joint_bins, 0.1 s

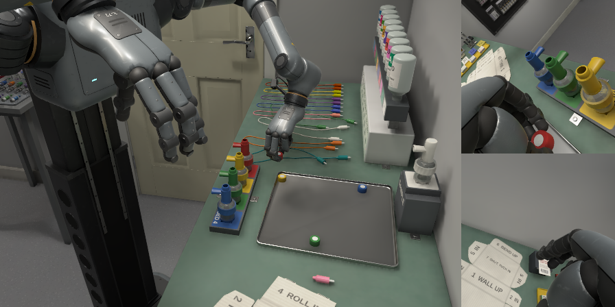R joints 60 98 -34 132 85 -77 56, 516 -253 507, 0 0 -100, 100 0 0, 96, tips 17 -13 122, 29 106 123, 6 107 125, -18 107 121. L joints -2 89 -28 124 109 -47 -71, 362 285 131, 1 0 -100, -5 100 0, 18, tips 16 -29 123, 25 -64 124, 6 -63 124, -14 -43 56. Torso joints 831. Base. Camera 851 -530 729, -53 66 -53, 79 61 -4

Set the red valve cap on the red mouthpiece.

128 128 128 128 128 128 128 255 128 128 128 128 128 128 128 128 128 128 128 128 110 150 138 139 149 141 110 8 128 128 128 128 128 128 128 128 128 128 128 128 128 128 128 128
